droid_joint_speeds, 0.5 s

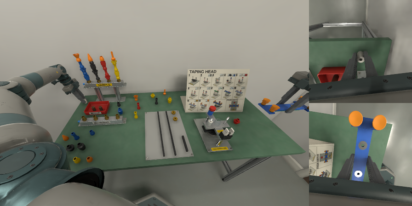R joints 95 35 -83 54 87 -100 -102, 767 -386 198, 0 0 -100, -86 -50 0, 37. L joints 69 81 -79 50 -75 79 95, 463 822 24, 12 -15 -98, 78 62 0, 20. Torso joints 697. Base. Head 26 42. Camera 131 38 579, 67 32 -67, 44 -90 0

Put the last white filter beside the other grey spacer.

[0.00, 0.00, 0.00, 0.00, 0.00, 0.00, 0.00, 0.80, 0.22, 0.08, 0.11, 0.13, -0.18, 0.27, 0.09, 0.89, 0.000, 0.000, 0.000, 0.000, 0.00, 0.00]
